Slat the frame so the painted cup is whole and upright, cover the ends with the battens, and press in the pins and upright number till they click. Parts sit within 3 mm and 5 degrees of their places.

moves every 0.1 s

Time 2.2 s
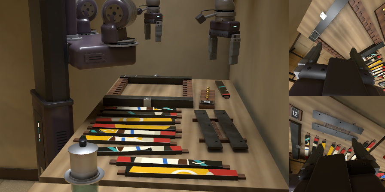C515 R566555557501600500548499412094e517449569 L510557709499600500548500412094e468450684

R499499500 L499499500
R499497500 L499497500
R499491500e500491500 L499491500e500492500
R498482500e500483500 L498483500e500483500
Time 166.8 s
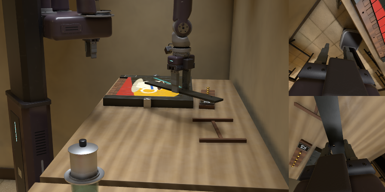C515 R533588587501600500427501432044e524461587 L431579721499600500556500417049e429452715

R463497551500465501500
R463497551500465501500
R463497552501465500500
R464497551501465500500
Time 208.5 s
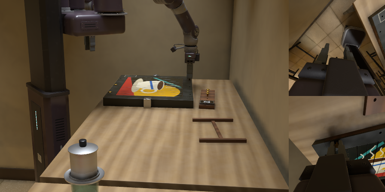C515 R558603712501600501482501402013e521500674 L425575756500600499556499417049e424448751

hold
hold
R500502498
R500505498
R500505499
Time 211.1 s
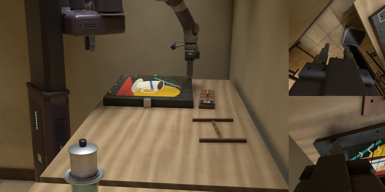C515 R558601712501600501482501402000e521497674 L425575756500600499556499417049e424448751

R500510499
R500512498501500500500
R500511499
R499513497
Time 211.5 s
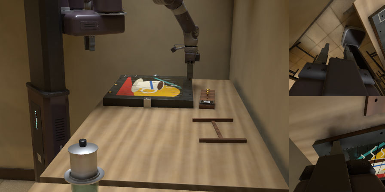C515 R558604712501600501482501402000e521501674 L424575756500600499556499417049e424448751

R498514497
hold
hold
R500501498
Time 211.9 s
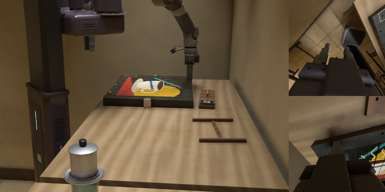C515 R558605712501600501482501402000e521503674 L425575756500600499556499417049e424448752

R501493497500500500510
R504480488500500500507
R508471476500500500510
R514479459
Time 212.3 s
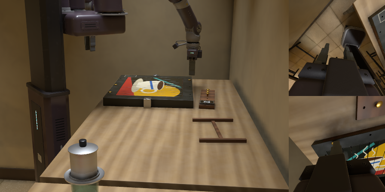C515 R561597705501600501482501402000e523493672 L425575756500600499556499417049e424448751

R521492445500501500517
R524498441
R524500443500500500515
R520500451
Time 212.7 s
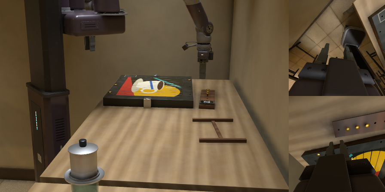C515 R571597681501600502482502402021e531486659 L425575756500600499556499417049e424448751

R515499461499500500500
R510498473
R505499483
R502500492
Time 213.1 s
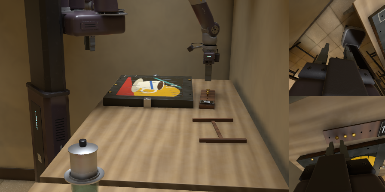C515 R575597670501600501482501402021e535485651 L425575756500600499556499417049e424448751

hold
R500499499
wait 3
R499499500
hold
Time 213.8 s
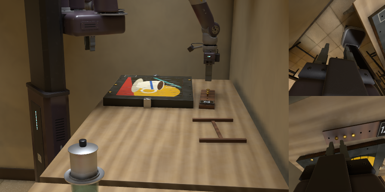C515 R575597670501600501482501402021e535485651 L425575756500600499556499417049e424448751

hold
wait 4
R500507500
R500515500
R500521500
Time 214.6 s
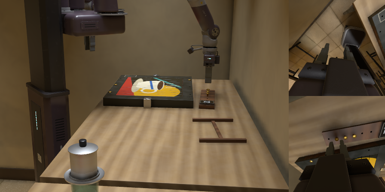C515 R575600671501600501482501402021e535488651 L425575756500600499556499417049e424448751

R500522499
R499519499
R499514499500500499500
R500508499
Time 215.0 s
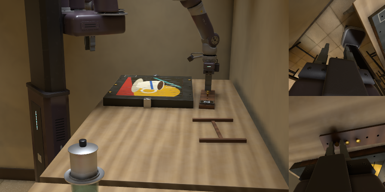C515 R575609671501600501482501402021e536497652 L425575756500600499556499417049e424448751

R500503499
R499500500
R499500500
R499500499500500500479
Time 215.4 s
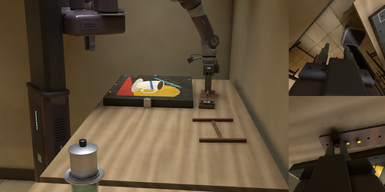C515 R575610671501600501482501402021e536498652 L425575756500600499556499417049e424448751

hold
hold
hold
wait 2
R499494499
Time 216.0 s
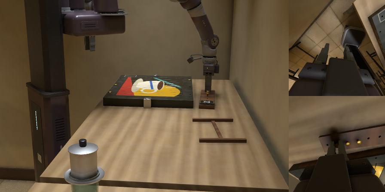C515 R575610671501600500482501402013e536498652 L425575756500600499556499417049e424448751

R499486499
R496475501
R490469503
R476474507
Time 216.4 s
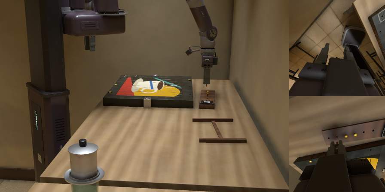C515 R572599672502600501482501402013e534488652 L425575756500600499556499417049e424448751

R462484511
R462493511
R468498509
R478500505
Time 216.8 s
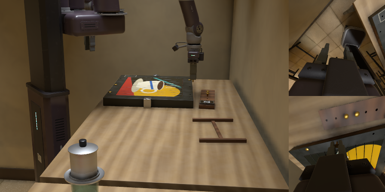C515 R557597677502600500482501402013e528479658 L425575756500600499556499417049e424448751

R487500502
R494499501
hold
hold
hold
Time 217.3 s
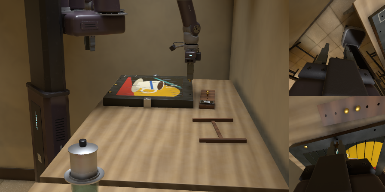C515 R555597677501600501482501402013e527478659 L425575756500600499556499417049e424448751

hold
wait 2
R500504499
R500509499
R500511499
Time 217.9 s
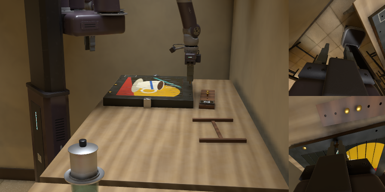C515 R555600677501600500482501402013e527480659 L425575756500600499556499417049e424448751

R500510499
R499509499
R499507499
R500504499
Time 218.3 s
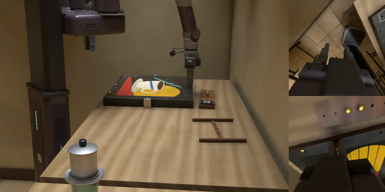C515 R555604677501600501482501402013e528484659 L425575756500600499556499417049e424448751

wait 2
R499499499
hold
R499502499
R499505499
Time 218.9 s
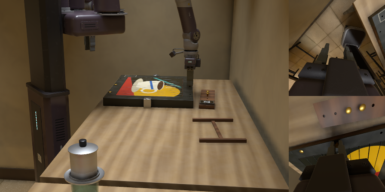C515 R555604677501600501482501402013e528485659 L425575756500600499556499417049e424448751

R500505499
R500506499
hold
hold
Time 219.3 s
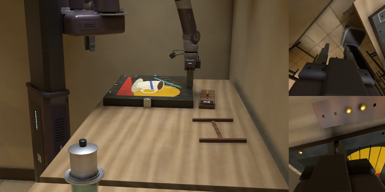C515 R555606677501600500482501402013e528486660 L425575756500600499556499417049e424448751

hold
hold
R500501499500500500510
R500501499500500500509
hold
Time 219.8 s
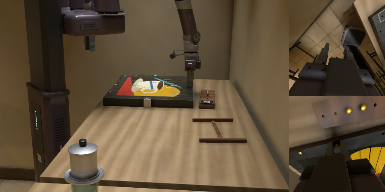C515 R555606678501600500482500402022e528487660 L425575756500600499556499417049e424448751

hold
R499493499
R499483499
R499481499
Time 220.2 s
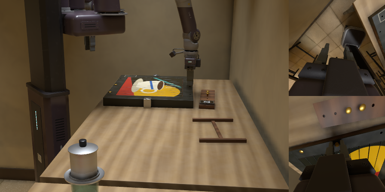C515 R555603677501600500482501402022e528484659 L425575756500600499556499417049e424448751

hold
hold
hold
R500499499500500500478
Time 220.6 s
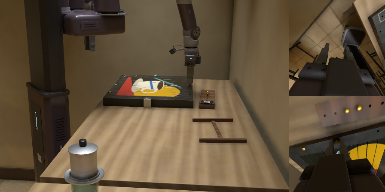C515 R555601677501600500482500402022e527482659 L425575756500600499556499417049e424448751

hold
hold
hold
R500501499
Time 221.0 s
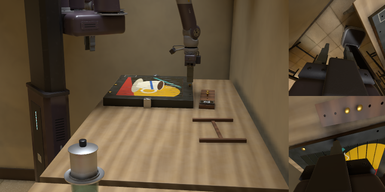C515 R555601677501600500482500402000e527481659 L425575756500600499556499417049e424448751

R500506499
R500510499
R500512499
R499511499
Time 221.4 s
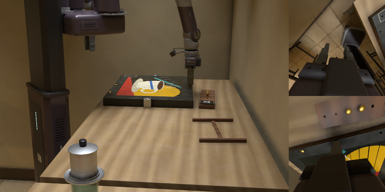C515 R555604678501600500482501402000e528484659 L425575756500600499556499417049e424448751

R498514498
R498514498
R500510499
hold
hold
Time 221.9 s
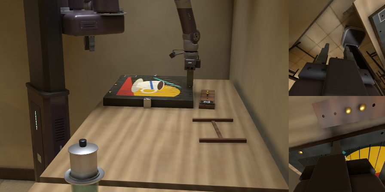C515 R555605677501600500482500402000e528486660 L424575756500600499556499417049e424448752

R500503499 L497498499
R501496498501500500510 L492496499
R505483495501500500507 L486494498
R510472490500500500504e500487496 L481493497e484494500
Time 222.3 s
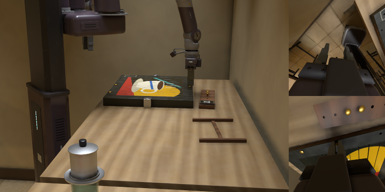C515 R556603677501600501482501402006e528483658 L421574756500600499556499417049e420447751

R521478480 L482494496e487495501
R532491472500500500517 L489496497
R534499472 L496498498
R529500478
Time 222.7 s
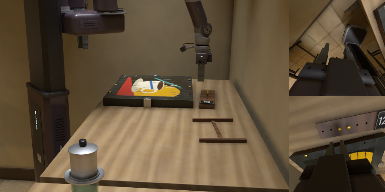C515 R567597667501600501482501402021e533482650 L416573755500600499556499417049e416445751

R519500485
R510499491
R503498496500500499500
R500498498500500499503
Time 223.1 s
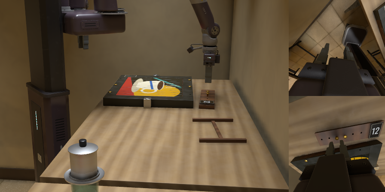C515 R573597662501600500482501402021e535483646 L416573755500600499556499417049e416445751

hold
R500500499
hold
hold
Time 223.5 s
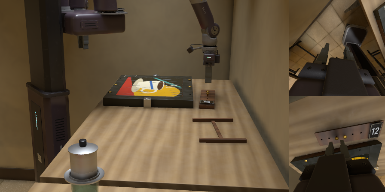C515 R573597662501600500482500402024e535483646 L416573755500600499556499417049e416445751

hold
hold
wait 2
R500507500 Le501501494
R500515500
